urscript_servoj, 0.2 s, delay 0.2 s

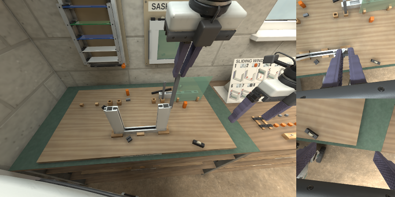R joints 107 63 -99 105 99 -94 27, 441 -329 231, 0 0 -100, 24 -97 0, 128. L joints 128 3 -95 83 -70 93 -88, 448 -31 392, 29 7 -95, 25 -97 0, 13. Torso joints 359. Base. Head 10 46. Camera 149 14 569, 69 12 -72, 18 -98 0
servoj([1.8707, 1.1078, -1.7355, 1.8255, 1.7232, -1.6351, 0.4660]) # right
rq_move(0) # right
servoj([2.2354, 0.0600, -1.6618, 1.4411, -1.2162, 1.6238, -1.5434]) # left
rq_move(230) # left
set_torso([0.359])
set_base([0.000, 0.000, 0.0000])
set_head([0.1761, 0.7999])

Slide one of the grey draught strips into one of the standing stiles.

servoj([2.1798, 0.0741, -1.7286, 1.5544, -1.2678, 1.5190, -1.4672]) # left
rq_move(255) # left
set_base([0.000, 0.000, -0.0003])
set_head([0.1739, 0.7985])
